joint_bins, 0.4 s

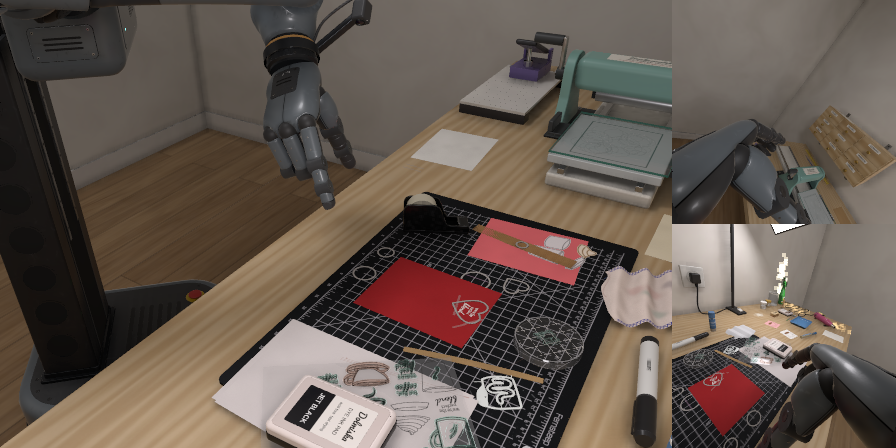R joints -49 98 45 116 -124 99 -37, 388 -534 124, 33 -23 -92, -48 -87 5, 71, tips 17 -13 122, 29 105 124, 6 44 75, -13 40 67. L joints 80 63 -40 119 -129 74 -41, 556 -14 398, 51 -79 -34, -81 -57 9, 96, tips 17 13 122, 29 -106 124, 6 -107 125, -18 -107 121. Torso joints 524. Camera 275 -1144 445, 16 84 -52, 98 -20 -2

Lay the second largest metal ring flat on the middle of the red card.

126 170 97 100 152 103 144 188 128 128 128 128 128 128 128 128 128 128 128 128 128 128 128 128 128 129 128 255 128 128 128 128 128 128 128 128 128 128 128 128 128
